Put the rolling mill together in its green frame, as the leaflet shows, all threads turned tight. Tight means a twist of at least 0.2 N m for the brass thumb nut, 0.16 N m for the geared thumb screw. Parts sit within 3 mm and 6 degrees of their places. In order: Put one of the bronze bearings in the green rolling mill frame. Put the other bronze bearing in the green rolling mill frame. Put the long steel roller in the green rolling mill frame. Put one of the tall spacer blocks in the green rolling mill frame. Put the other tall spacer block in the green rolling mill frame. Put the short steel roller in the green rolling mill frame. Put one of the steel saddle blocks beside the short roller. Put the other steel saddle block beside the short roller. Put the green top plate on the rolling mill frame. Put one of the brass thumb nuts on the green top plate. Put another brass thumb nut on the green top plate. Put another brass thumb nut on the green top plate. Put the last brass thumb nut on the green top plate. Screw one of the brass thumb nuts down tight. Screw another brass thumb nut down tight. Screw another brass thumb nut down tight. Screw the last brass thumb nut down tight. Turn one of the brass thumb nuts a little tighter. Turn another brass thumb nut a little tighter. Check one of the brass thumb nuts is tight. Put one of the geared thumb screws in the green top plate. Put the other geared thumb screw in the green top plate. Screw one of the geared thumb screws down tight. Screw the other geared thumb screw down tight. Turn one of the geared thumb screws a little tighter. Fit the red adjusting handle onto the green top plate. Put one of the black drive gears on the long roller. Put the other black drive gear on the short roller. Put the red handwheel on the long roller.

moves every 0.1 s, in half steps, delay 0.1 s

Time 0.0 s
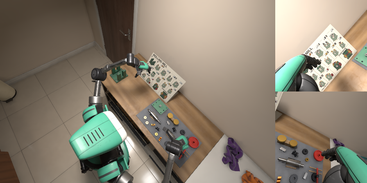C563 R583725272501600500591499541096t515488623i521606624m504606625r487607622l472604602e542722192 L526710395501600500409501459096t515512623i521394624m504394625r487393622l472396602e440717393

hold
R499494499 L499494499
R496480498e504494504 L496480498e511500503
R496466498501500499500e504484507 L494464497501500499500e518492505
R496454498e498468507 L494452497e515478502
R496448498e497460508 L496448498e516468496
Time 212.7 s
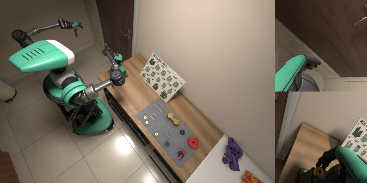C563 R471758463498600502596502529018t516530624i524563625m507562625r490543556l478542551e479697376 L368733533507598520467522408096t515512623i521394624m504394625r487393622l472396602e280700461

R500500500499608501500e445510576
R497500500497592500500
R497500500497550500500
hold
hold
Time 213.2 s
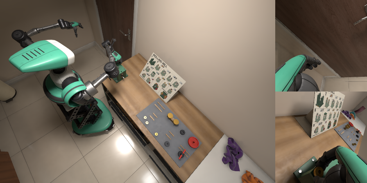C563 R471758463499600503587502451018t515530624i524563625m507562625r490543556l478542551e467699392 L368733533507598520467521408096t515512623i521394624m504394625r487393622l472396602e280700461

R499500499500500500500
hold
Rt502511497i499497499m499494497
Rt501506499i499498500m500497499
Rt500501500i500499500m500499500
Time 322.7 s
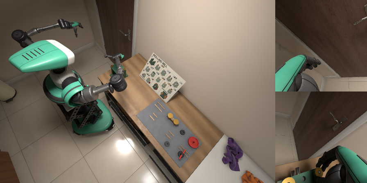C563 R471759463501600502509497600016t513530625i524562625m506561625r490541557l478541552e483687358 L368733533507598520467521408096t515512623i521394624m504394625r487393622l472396602e280700461

R499500479499512501500t505532487i498484494m499482492r499501499e496484490
R498500477497524500500
R497502479497542500500t506527489i496481493m499477490r500501499
R495502483497556500500
R494500484497558500500
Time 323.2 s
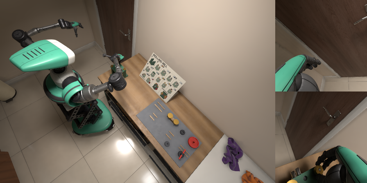C563 R471759461501600503528497596013t512538623i527568626m503564627r490542556l478541551e481682357 L368733534507598520467521408096t515512623i521394624m504394625r487393622l472396602e280700461

R491500487497558500500t506521490i495476492m503486492r500501500e480480535
R489498488497558500500t506519491i494475492m503493496e477480540
R490500490499560499500m502503502e476484544
R489500491499560499500t507516493m501501501e474488546
R489502491497544500500t508514494m500495498
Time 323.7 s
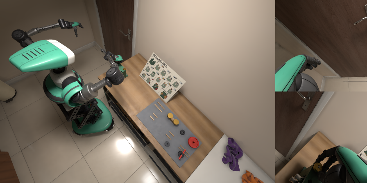C563 R470759460501600502568497573003t511544621i529573627m505550621r490543556l478541551e476678366 L368733534507598520467521408096t515512623i521394624m504394625r487393622l472396602e280699461

R488500492499520501500t507513494i494470490
R489500491499506501500
Rt506520490i495471491
Rt506519491i495476494m500496498
R497498494t503509496i497487498m500498499
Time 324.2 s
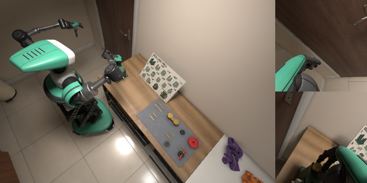C563 R470759460502600502584497554004t513544621i527574627m505550621r490543556l478541551e474678371 L368733534507598520467521408096t515512623i521394624m504394625r487393622l472396602e280700461

R510494502t500499500i499500500m500501500
R514478509499496501500t500498500i499501500
R506454516500486500500t500499500i499502500m500502500
R495450513500466500500t500495500i499503499m500506501r500499501l500499501e504484472
R487460501500442500500t501486502i499505499m500513503r500500503e516492450
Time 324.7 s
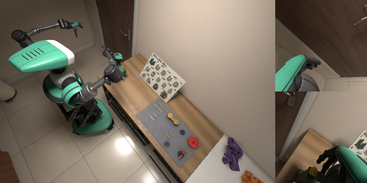C563 R471754461502600502582498558007t513541622i526575627m505552621r490543556l478541551e474677369 L368733533507598520467522408096t515512623i521394624m504394625r487393622l472396602e280700461

R486468491500426500500t501485502i499501499m501515503r500499504l500499504e525504439
R486472485500420500500i499497499m501511502r500497505e528514436
R485474484500420500500t501494501i499494499m501506501r500498506l501499506
R485480487501420501500i499494500
R485486490501420501500r500501503l501499504
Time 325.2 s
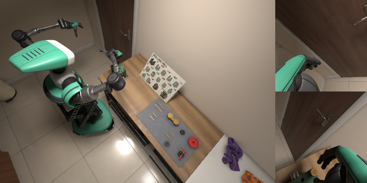C563 R467745459502600502524498597031t514525624i524573625m506569625r490540563l478539557e480679355 L368733533507598520467522408096t515512623i521394624m504394625r487393622l472396602e280700461

R486494488501422501500r500500502l500500502
R486498488500422503500i500499500m500501500
R485500487499420501500e514552512
R483502488499420501500
R483504488500420503500
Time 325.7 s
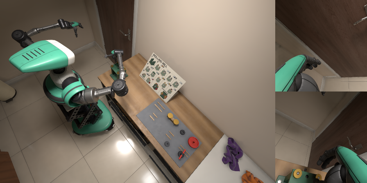C563 R463743456501600502454499589032t515524624i524570626m506570625r490540566l479539559e486692352 L368733533507598520467522408096t515512623i521394624m504394625r487393622l472396602e280700461

R483510488500420503500
R483516488500420500500e492530553
R483522488500420500500e487522559
R483526488499420501500
R483528488499424501500
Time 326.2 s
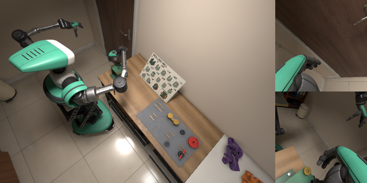C563 R459747453499600502406499535032t515524624i524570626m506570625r490540566l479539559e485702363 L368733533507598520467522408096t515512623i521394624m504394625r487393622l472396602e280699461

R485530490499428499500
R488534492499442499500e478514547
R492540494499460499500e485512533
R496532496499478499500
R499514499
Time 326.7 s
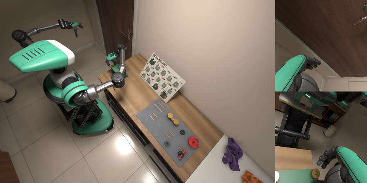C563 R456756451499600501401499484032t515524624i524570626m506570625r490540566l479539559e480708376 L368733533507598520467521408096t515512623i521394624m504394625r487393622l472396602e280700461

hold
hold
R499502499
R500508500
R501514499
R501510499
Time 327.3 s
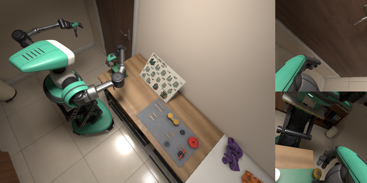C563 R456758451499600500402499482032t515524624i524570626m506570625r490540566l478539559e480709377 L368733533507598520467521408096t515512623i521394624m504394625r487393622l472396602e280700461

R500504500
hold
hold
Rt500503500i500496500m500498501
Rt500505500i500494500m500496501
Rt500505500i500494500m500495500
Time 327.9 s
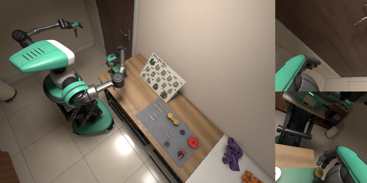C563 R456760451499600500402499482029t515525624i524568626m506569626r490540566l479539559e479710377 L368733533507598520467521408096t515512623i521394624m504394625r487393622l472396602e280700461

Rt501500500i500493500m500494500
Rt500499500i500494500m500494500
Rm500494500
Ri500499499m500494499
R501500499t501513497i499493497m500495497r500500499l500500499
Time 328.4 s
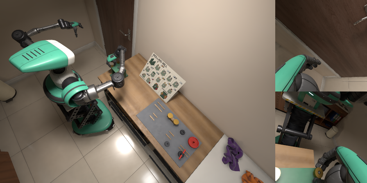C563 R456760451499600500402499482021t515525625i524561626m506561626r490540566l479539559e479710377 L368733533507598520467522408096t515512623i521394624m504394625r487393622l472396602e280700461

Rt502524493i498488496m500491495r500500497l501500497
Rt502524492i498488496
Ri498487496m499490496r500500497l501501497
Rt502521493i497487496r500500497
Rm499489495l500500498
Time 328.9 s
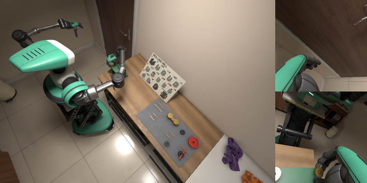C563 R456760451499600500402499483017t515529624i525560626m506561625r490540562l479540556e480710377 L368733533507598520467521408096t515512623i521394624m504394625r487393622l472396602e280700461

Rt503521493r500500497l500500498
hold
R500498500500504500500r500500497l500501498
R500498500500530500500
R500498500500560500500e526494446
R500498500501574501500m500491496r499501499l500501498
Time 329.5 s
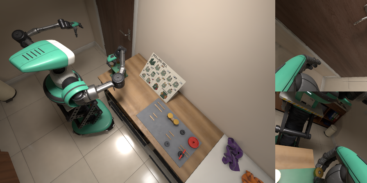C563 R456760451499600500400499491017t514528624i524560626m505560625r491540558l479541553e481710375 L368733533507598520467521408096t515512623i521394624m504394625r487393622l472396602e280700461

R501498499503576500500t503523493i498486495m500490496
R503498500501576499500t504526491i497485494m500489495e521482431
R503498500500578500500t505529489i497484493m500487493r500501499
R506500495501580501500t506530488i496483493m500486493
R510500488501582501500r500502499e508460430
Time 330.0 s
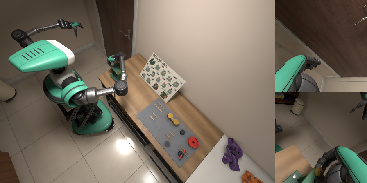C563 R456760451500600501414499551016t513529624i524560626m506561625r490541557l478542551e487706357 L368733533507598520467522408096t515512623i521394624m504394625r487393622l472396602e280699461

R511498482500582500500t506529489
R508500479499580499500t506526490i496480492m499483492
R505500479499574499500i496478491m499480491
R502500479499568499500
R501500480499566499500t504524489i495479492m500481491
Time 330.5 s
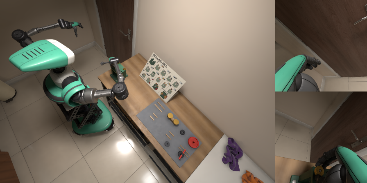C563 R457759450500600503476497597015t514534623i526564627m506565626r490543556l478542551e487694346 L367733534507598520467521408096t515512623i521394624m504394625r487393622l472396602e280700461

R499502479499566499500
R498500480497564497500
R498500480496562498500
R496502481497560500500e490484536
R495502480497558500500
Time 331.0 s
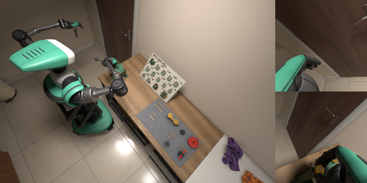C563 R456759449500600503533497594015t512538621i526567627m507569627r490543556l478542551e485688350 L368733534507598520467521408096t515512623i521394624m504394625r487393622l472396602e280700461

R495502480496556498500
R494502479496554498500
R497502479496538498500t508518492
hold
hold
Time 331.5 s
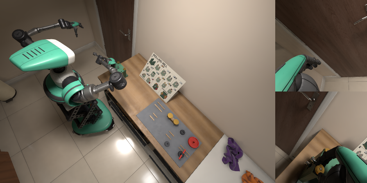C563 R454759449501600504570496571014t509540620i527566627m508572628r490543556l478542551e482686360 L368734535507598520467521408096t515512623i521394624m504394625r487393622l472396602e280700461

R503500492t507515494i495481494m498477492
R508494503494502500500t503506498i497492498m499490497
R514470503497494500500t501501500i500502500m500501500e496484493
R521446497499482499500t501501499i500504500m500503500
R525440485499458499500t500499500i500504500m500505500
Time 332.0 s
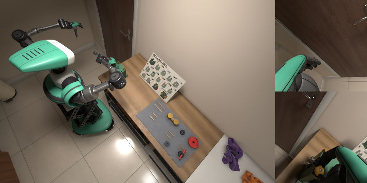C563 R455757450501600502570498572013t509539621i527565627m508570627r490543556l478542551e481685361 L368733533507598520467521408096t515512623i521394624m504394625r487393622l472396602e280699461

R525454477499436499500t502488502i499508499m499506499r500498504l500498504
R526464473500426500500t504487503i498504499m499501498r500499504l500499503
R525470471500422500500t504489503m499497499r500498507l501498506e512524416
R525482471500420500500t503494502i498499500m499495499e508530432
R525492471501420501500t502497501r500499505l500500503e507538452
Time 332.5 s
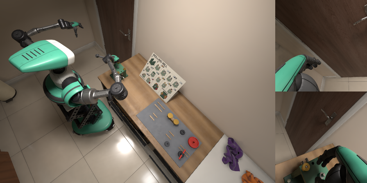C563 R462745444501600502521498598030t513527623i525572626m507574626r490541561l478540555e485687340 L368733533507598520467521408096t515512623i521394624m504394625r487393622l472396602e280699461

R525500474501422501500i499499500r500500502l500500502
R525504474500422500500t501499500r500500502l500500502
R525516471499420501500
R524528473499422501500i500499500
R522536474499426501500
